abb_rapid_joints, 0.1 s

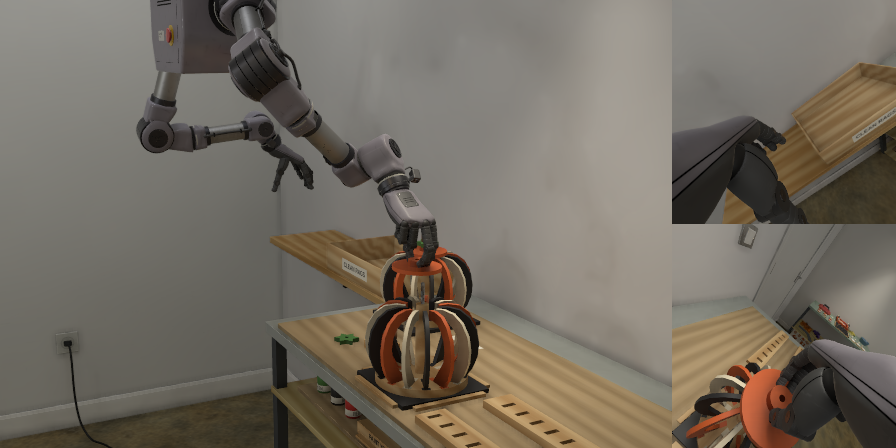R joints -47 63 105 11 -65 122, 239 -623 270, 0 1 -100, 12 -99 -1, 26, tips 14 26 124, 22 68 125, 5 68 125, -12 43 55, -28 40 51. L joints -20 14 117 8 -59 7, 372 324 259, 0 0 -100, -100 0 0, 96, tips 15 12 123, 26 -105 124, 5 -106 125, -16 -106 122, -40 -102 103. Torso joints 789. Base. Camera -622 -2018 697, 43 88 -21, 90 -44 0
T_ROB_R: MoveAbsJ [-47.1,63.2,105.0,10.9,-64.9,122.4], vmax, fine, tool0;
T_ROB_R: g_MoveTo 26.2;
T_ROB_R: Set_thumb [14.3,26.5,124.0];
T_ROB_R: Set_index [22.3,67.6,125.3];
T_ROB_R: Set_middle [5.0,67.7,124.7];
T_ROB_R: Set_ring [-11.8,42.6,55.5];
T_ROB_R: Set_little [-27.7,40.0,50.7];
T_ROB_L: MoveAbsJ [-20.3,13.6,117.0,8.5,-59.2,7.1], vmax, fine, tool0;
T_ROB_L: g_MoveTo 96.0;
T_ROB_L: Set_thumb [15.0,12.0,123.1];
T_ROB_L: Set_index [25.9,-105.4,124.4];
T_ROB_L: Set_middle [5.0,-106.2,125.3];
T_ROB_L: Set_ring [-16.1,-106.3,121.7];
T_ROB_L: Set_little [-39.7,-102.0,103.2];
Set_torso [788.8];
Set_base [0.0,0.0,0.0];

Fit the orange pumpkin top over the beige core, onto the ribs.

T_ROB_R: MoveAbsJ [-38.8,57.5,99.0,12.4,-68.8,118.1], vmax, fine, tool0;
T_ROB_R: g_MoveTo 11.7;
T_ROB_R: Set_thumb [19.4,61.4,109.1];
T_ROB_R: Set_index [20.4,47.7,118.4];
T_ROB_R: Set_middle [5.0,52.0,118.1];
T_ROB_R: Set_ring [-11.6,42.6,55.4];
T_ROB_R: Set_little [-27.4,39.7,50.9];
T_ROB_L: MoveAbsJ [-20.3,13.5,116.9,8.4,-59.2,7.1], vmax, fine, tool0;
Set_base [0.1,-0.1,0.0];
